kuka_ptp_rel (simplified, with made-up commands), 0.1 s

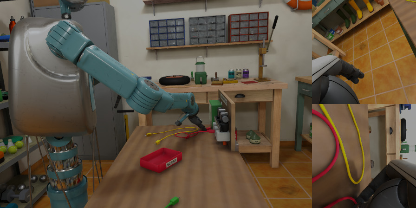R joints 56 24 -68 71 49 -27 -50, 632 -85 14, 63 -9 -77, 15 99 0, 0, tips 15 39 125, 16 54 126, 7 44 69. L joints -9 36 1 144 24 -89 28, 341 284 86, -11 0 -99, -99 0 11, 96, tips 15 12 123, 21 -106 124, 4 -106 125. Torso joints 275. Base. Camera 96 -1102 371, 29 94 -20, 95 -30 -6

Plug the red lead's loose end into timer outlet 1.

R: PTP_REL {A1 -2.31, A2 0.61, A3 1.73, A4 3.21, A5 -4.60, A6 -1.87, A7 3.70}
